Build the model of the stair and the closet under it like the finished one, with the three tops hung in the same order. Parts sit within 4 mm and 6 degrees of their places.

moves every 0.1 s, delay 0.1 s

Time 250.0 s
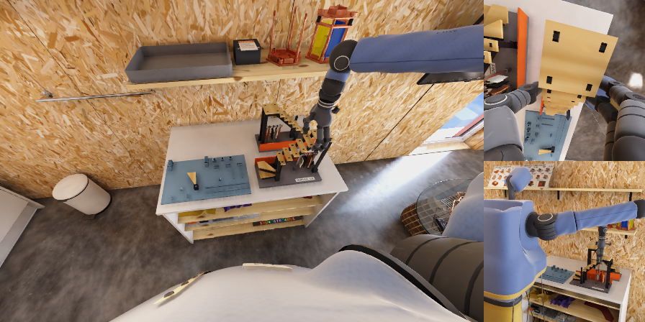C552 R581643397500600498525498403090t500448676i515568678m485552679e658524331 E491552

Rt500492499m500507499
Rt500504501m500497500
Rt500507502m500494500
Rt500506501m500495500
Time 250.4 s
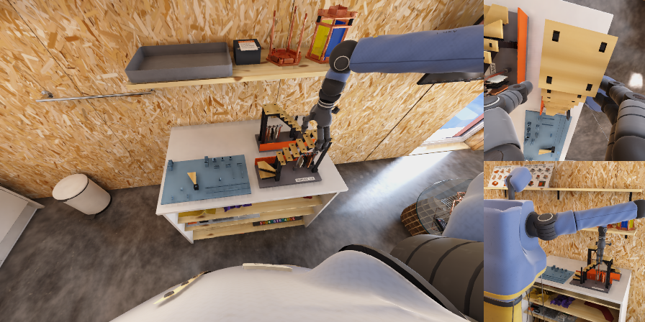C552 R581643397500600498525498403113t500432675i515568678m485566678e658524331 E491552

hold
hold
R497490498t500493501m500506500
R495483497
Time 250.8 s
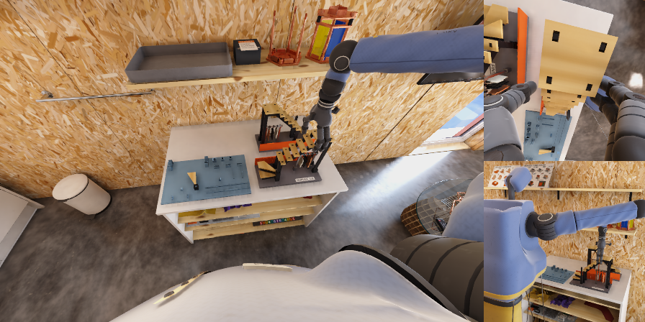C552 R581643397500600498525498403105t500437676i515568678m485562678e658524331 E491552

R487485494
R477492490500501500500
R464499486e486496515
R455505483500501500500e478496522
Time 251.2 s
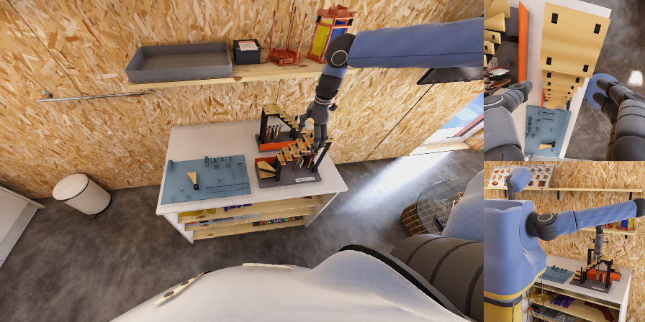C552 R573638394499600498524499403115t500430677i515568678m485567678e656522332 E491552

R451508483500501500500e475500525
R450511483500502500500e474503526
R451512484500502501500e472504526
R451513485500502501500e469505527
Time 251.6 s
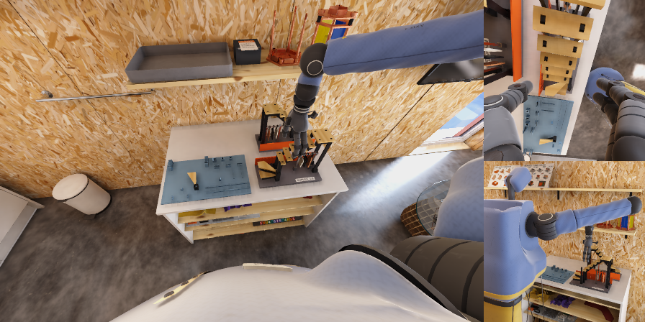C552 R552643387500600499522499403115t500430677i515568678m485567678e644520344 E491552

R450513486500502501500e465507528
R450514487500502500500e464509528
R449514488500502501500e461510527
R450515489500502501500e461511525
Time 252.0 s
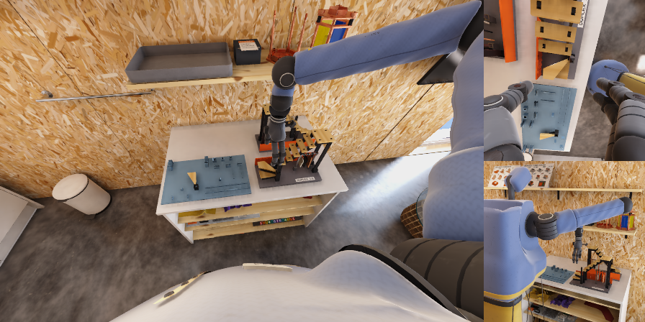C552 R530650382500600498519498402115t500430677i515568678m485567678e628522357 E491552

R450515490500503500500e458513525
R450516490e456514524
R449516491501502501500e457513521
R450516493501503501500
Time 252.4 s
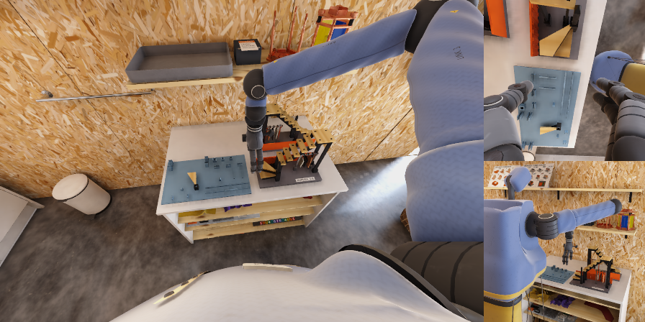C552 R508658378500600498516498401115t500430677i515568678m485567678e607526369 E491552

R451517493
R450517494500502501500
R450517495500503501500e454516513
R451517496501502500500
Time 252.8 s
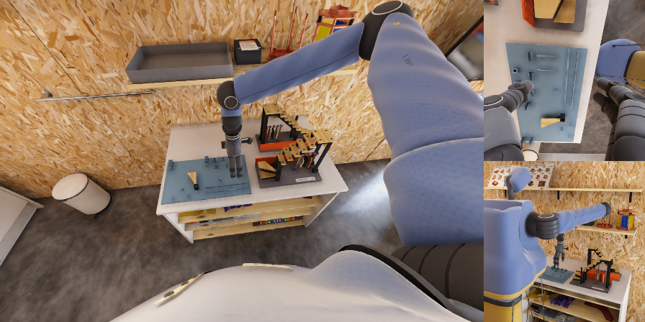C552 R486665376499600498511498401115t500430677i515568678m485567678e586533377 E491552

R450518496501502500500
R450519496501502501500
R450518498501502501500
R451519499501503501500e454517502
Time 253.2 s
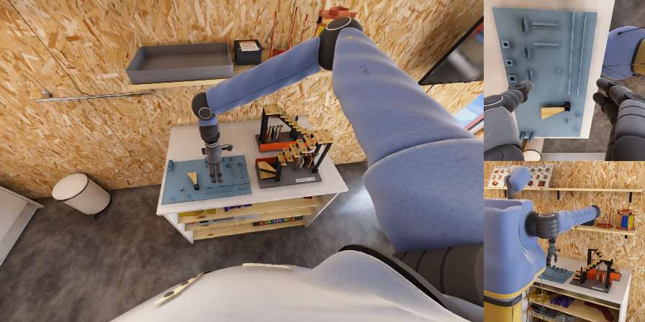C552 R464675375500600498508498400115t500430677i515568678m485567678e564541382 E491552

R452520500e453519499
R452521501501501500500
R455521502500501500500
R460519503501501501500
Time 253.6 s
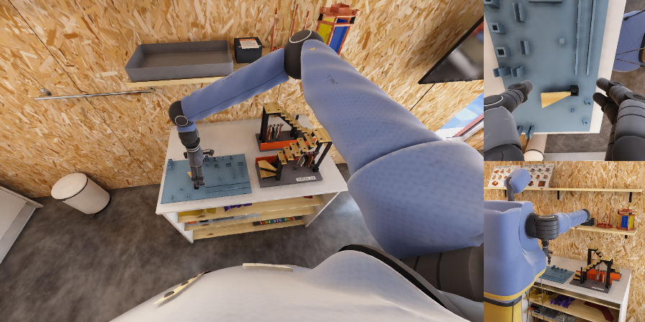C552 R443682376500600498505498400115t500430677i515568678m485567678e542548382 E491552

R470519501
R481515501e480512496
R490510500e489506497
R495506500m500501500e496507499
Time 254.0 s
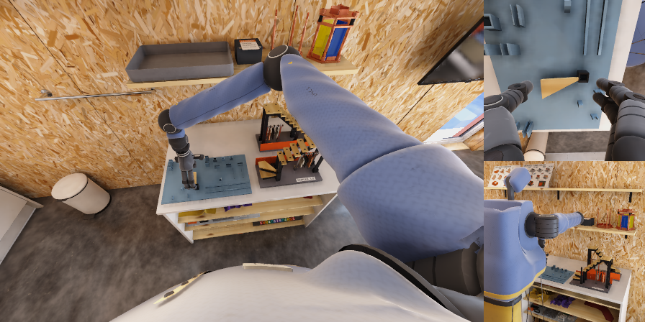C552 R431692377500600499505499400115t500430677i515568678m485567678e529557380 E491552

Re499507500
hold
R499497500
hold
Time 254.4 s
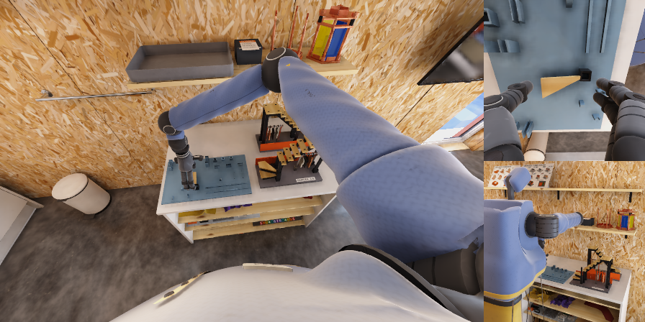C552 R431693377499600499505499400115t500430677i515568678m485568678e527557379 E491552

hold
hold
hold
R500499499
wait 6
R500506499499500500500
R501512499
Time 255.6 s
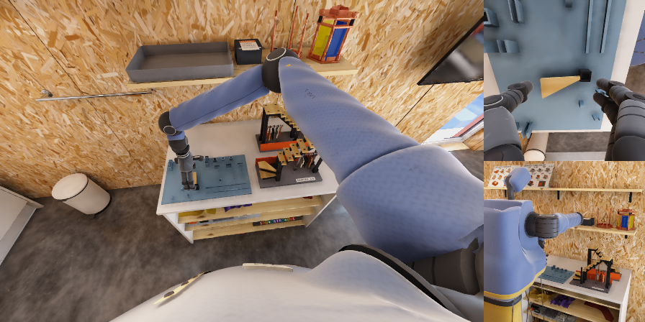C552 R431693377499600499505499400115t500430677i515568678m485568678e527558380 E491552

R501513499
R500510499
R499506498
R499503498
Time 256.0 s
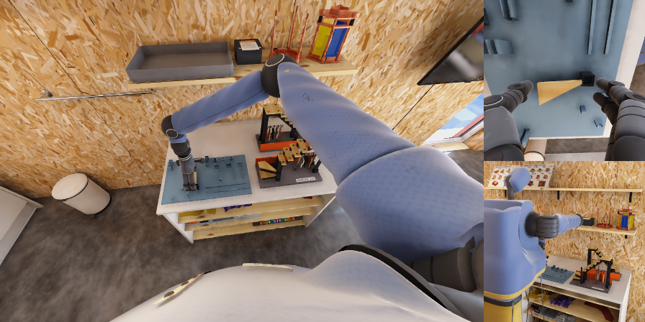C552 R431698377499600498505498400115t500430677i515568678m485568678e527562379 E491552

hold
R500500499
hold
hold
R499499499t500508499i500489500
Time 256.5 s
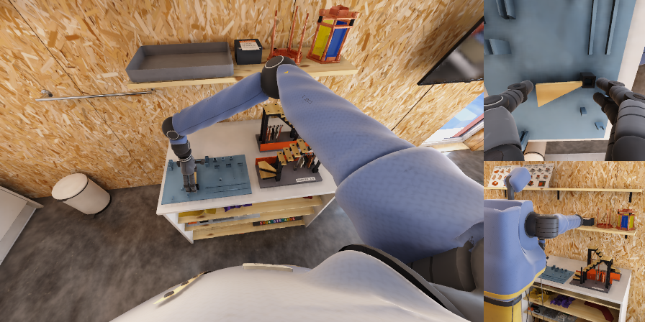C552 R431700377499600498505498400115t500430677i515568678m485568678e527563379 E491552

Ri500483501
Ri500483501
Rt500502500i500483500
Rt500506500i500483500
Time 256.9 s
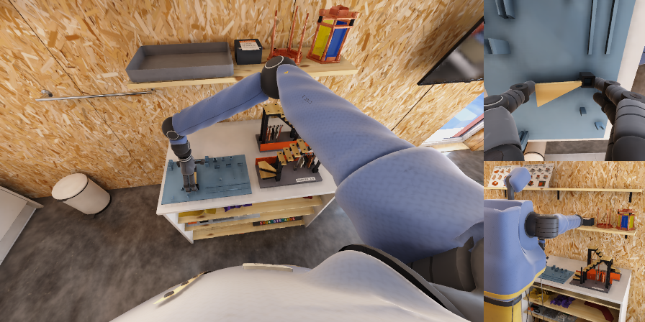C552 R431700377499600498505498400105t500436676i515560679m485568678e527563379 E491552

Rt500510500
Rt500513500
Rt500515500
Rt500515500
Rt500516500
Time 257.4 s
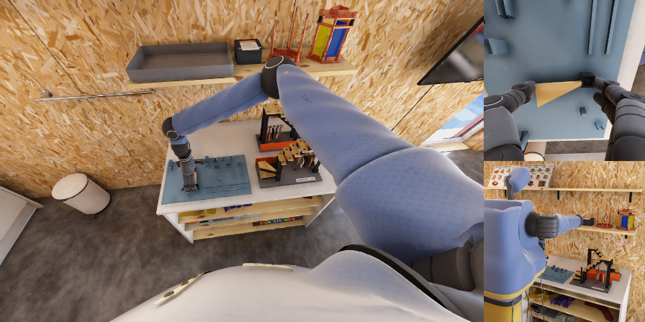C552 R431700377499600498505498400103t500438676i515560679m485568678e527563379 E491552

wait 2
R499498499
R499496498
R499494498501500500500
R500493499
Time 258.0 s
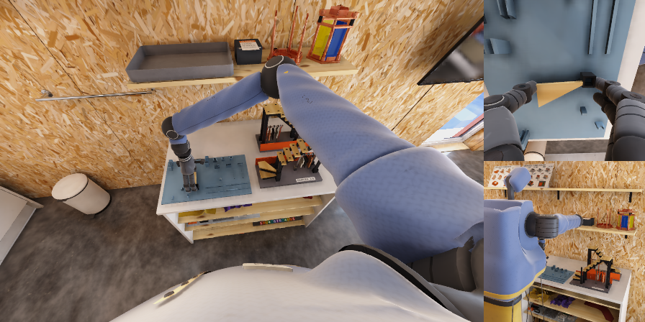C552 R431699377499600498505498400102t500440677i515561679m485568678e527562379 E491552

R500493499501500500500
R500493499
R499493499
R499494499
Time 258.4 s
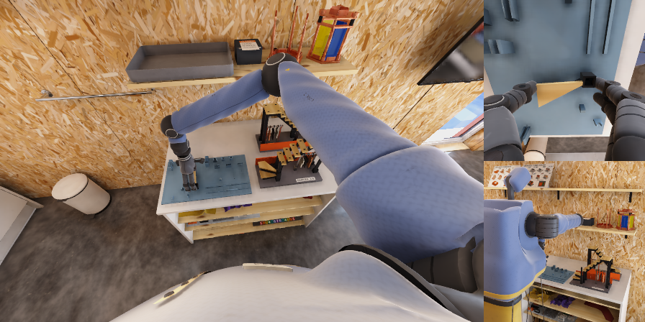C552 R431697377499600500505500400102t500440677i515561679m485568678e528560379 E491552

R499494499
R500493499
R500494499
R499496499
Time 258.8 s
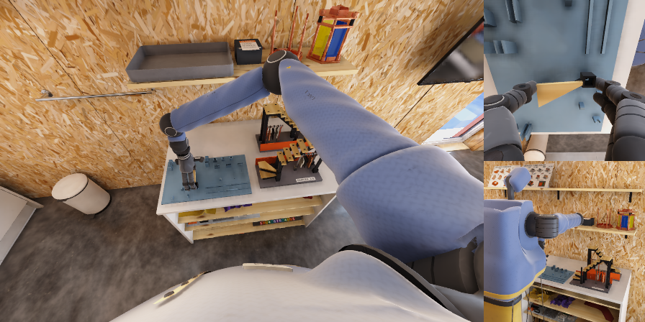C552 R431694377499600500505500400102t500440677i515561679m485568678e528559380 E491552

hold
hold
R504491499e502492501
R512483500
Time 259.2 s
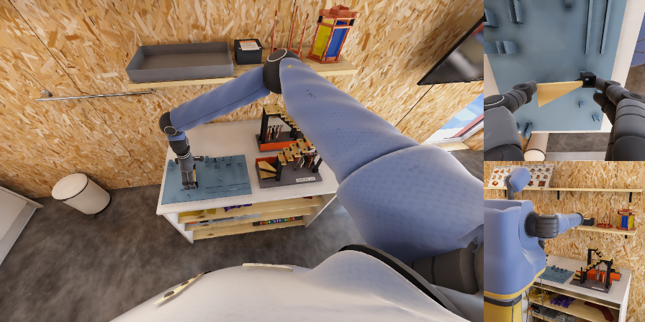C552 R431693377499600500505500400102t500440677i515561679m485568678e528558380 E491552

R524477503
R535475504
R541474505
R543476505500500499500
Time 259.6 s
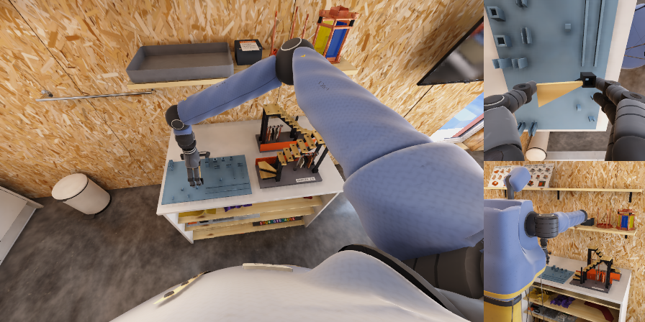C552 R442685378499600500505500400102t500440677i515561679m485568678e539551382 E491552

R545478505e542482501
R545479505e543480499
R545480505
R545480505
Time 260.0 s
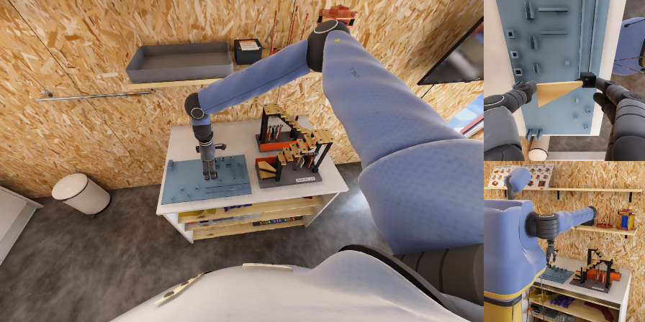C552 R461674381499600501505501400102t500440677i515561679m485568678e559541382 E491552

R546481505
R546482505500499500500e548486492
R546483505e545486490
R546482505e545487488
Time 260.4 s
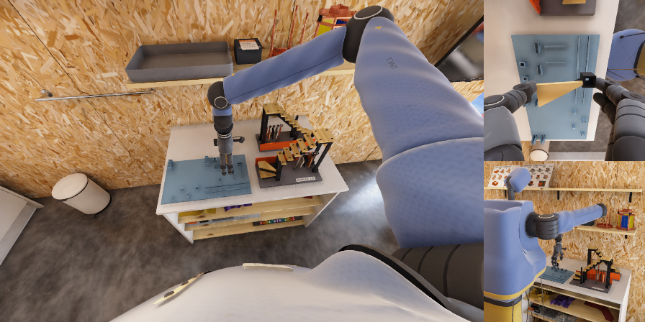C552 R482667383498600501505501400102t500440677i515561679m485568678e580535379 E491552

R546484505e545490486
R547483506e547488483
R546484505
R547485505
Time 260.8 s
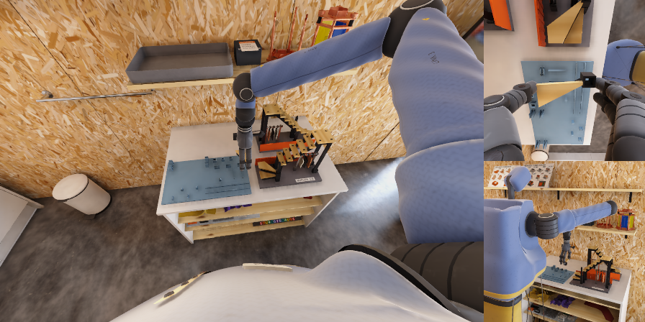C552 R503660386498600501506501400102t500440677i515561679m485568678e601529372 E491552

R547486505
R547488505e541494478
R545490505e537495478
R539493504e535499479
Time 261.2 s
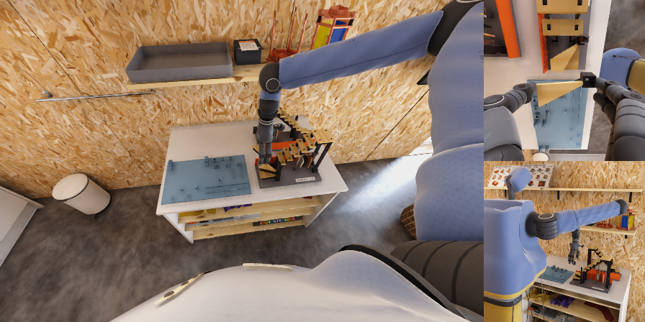C552 R524654388498600501506501400102t500440677i515561679m485568678e621526362 E491552

R529498502e526502484
R519502502e514503491
R509505501
R504504500
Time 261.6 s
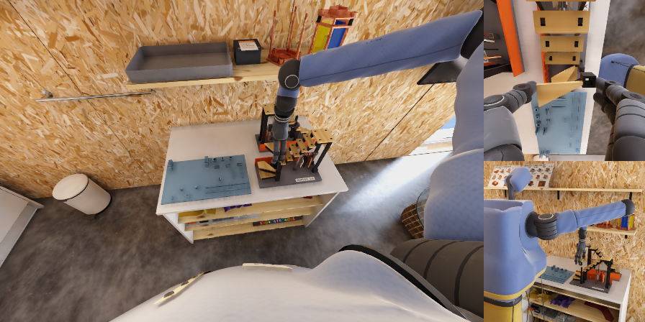C552 R538654390498600501506501400102t500440677i515561679m485568678e632525355 E491552

hold
hold
hold
hold
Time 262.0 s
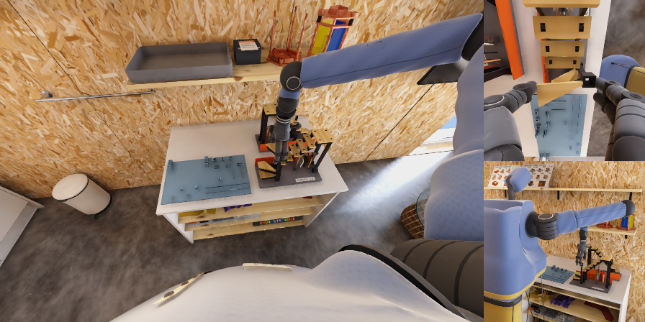C552 R540655390499600501506501400102t500440677i515561679m485568678e633526355 E491552

hold
hold
R498498498
hold
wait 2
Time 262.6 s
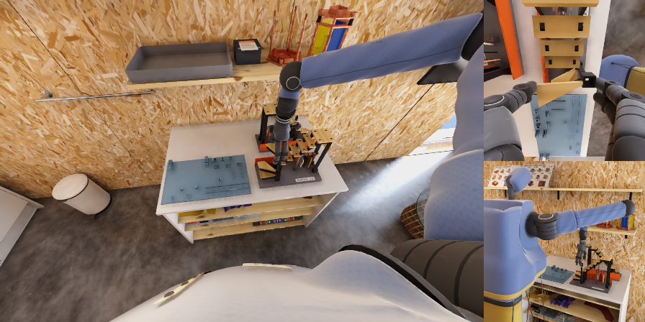C552 R539655390499600501506501400102t500440677i515561679m485568678e633526355 E491552

hold
hold
R499499499
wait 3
R498505500499500498500
R498511501498500496500
R498514501498500496500
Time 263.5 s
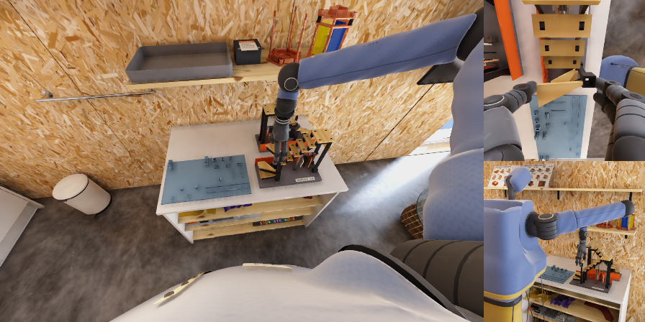C552 R539657390501600499506499400102t500440677i515561679m485568678e631527356 E491552

R498513499499500496500
R500511493502500497500
R500509490504500498500
R501513492504500499500
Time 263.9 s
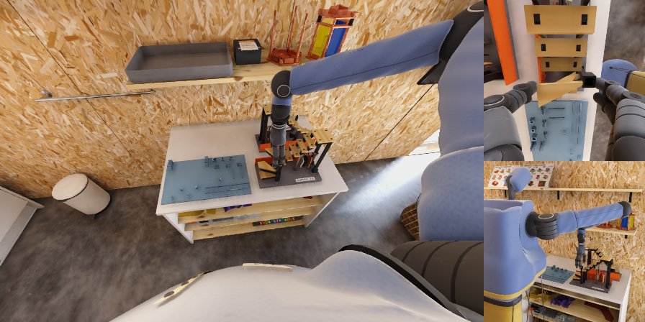C552 R539663389506600500506499400102t500440677i515561679m485568678e626529360 E491552

R500519496e498511503
R500523498
R500524500500500499500
R500521500
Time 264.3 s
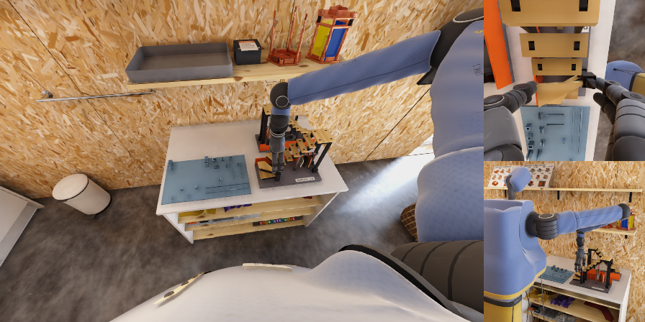C552 R540673388507600502506502400102t500440677i515561679m485568678e625533361 E491552

R500516499499500499500
R499510499
R499505499
R499501499
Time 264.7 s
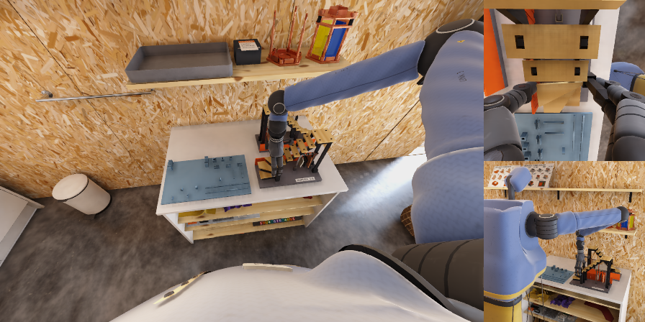C552 R540680388508600501506500400102t500440677i515561679m485568678e622539363 E491552

hold
hold
Rt500489500i500510500
Rt500486499i500513499
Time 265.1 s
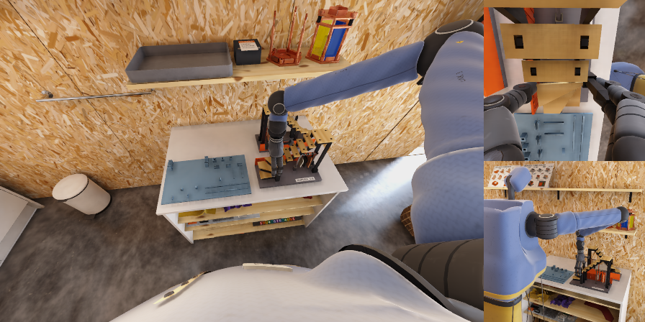C552 R540680388508600501506500400102t500440677i515561679m485568678e622539364 E491552

Rt500484498i500516498
Rt500490499i500508499
Rt500498501i500499500
Rt500503501i500495500
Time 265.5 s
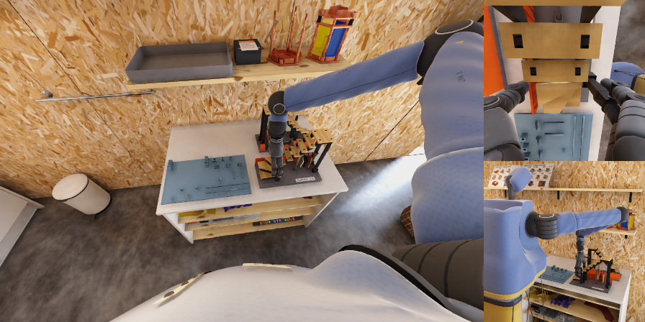C552 R540680388508600501506500400125t500424675i515576678m485568678e622539363 E491552

Rt500504501
Ri500498500
R499499499
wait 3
R499489499
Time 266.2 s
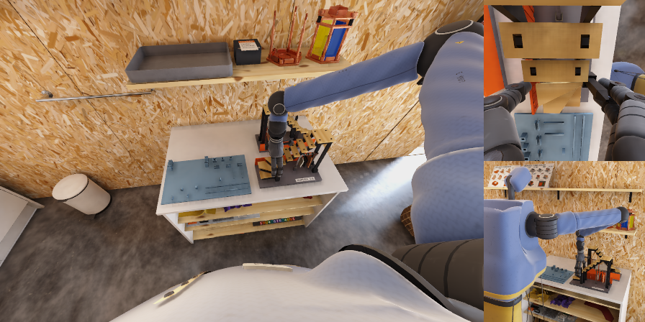C552 R540680388508600501506500400119t500427677i515571678m485568678e622539363 E491552

R499478498e502487497
R499469497
R499462494
R497456488
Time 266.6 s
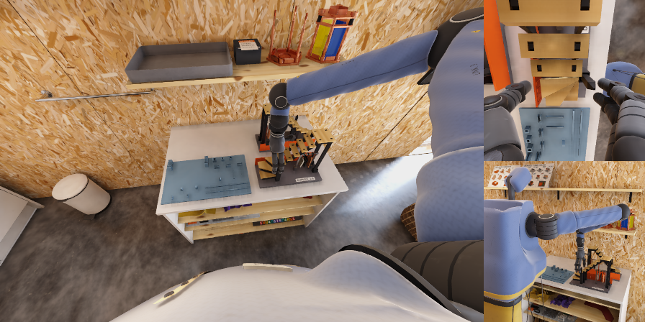C552 R540669388508600501506501400119t500427677i515571678m485568678e624533362 E491552

R495455484e503475493
R492456485
R489458487499501499500
R487461492e491473498
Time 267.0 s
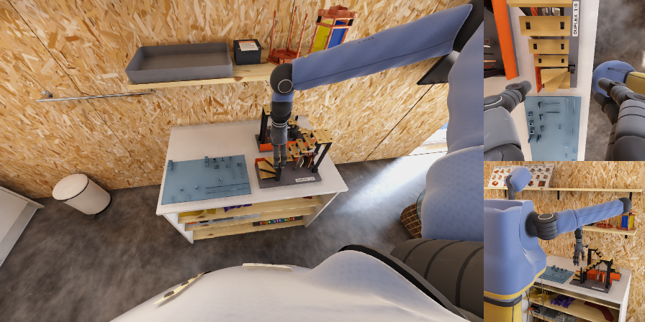C552 R538651382507600501506501400119t500428677i515571678m485568678e626523359 E491552

R485463498e484462498
R488470500e487468497
R492478498
R495487497
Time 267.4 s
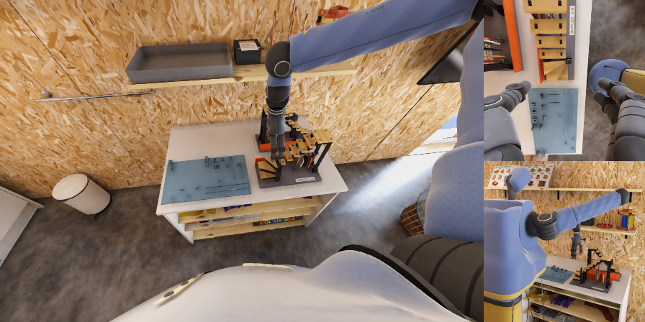C552 R533637381508600501505500400119t500428677i515571678m485568678e621508357 E491552

R498492498
R499496499
hold
hold
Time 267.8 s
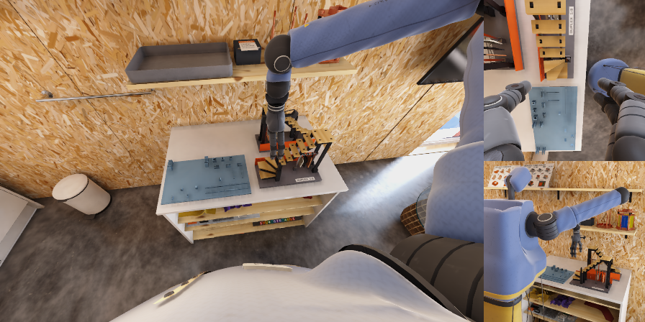C552 R532634380508600500505500400119t500428677i515571678m485568678e621506357 E491552

hold
hold
hold
hold
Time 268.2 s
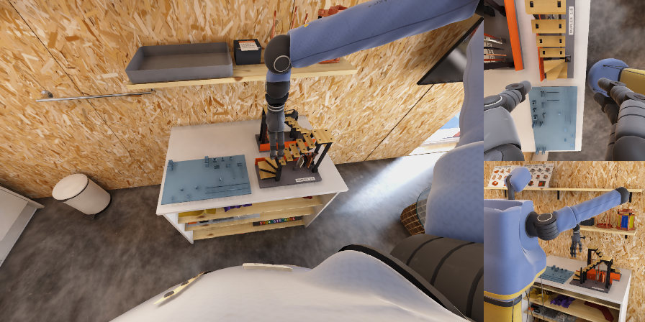C552 R532634380508600500505500400119t500428677i515571678m485568678e621506357 E491552

hold
hold
hold
hold
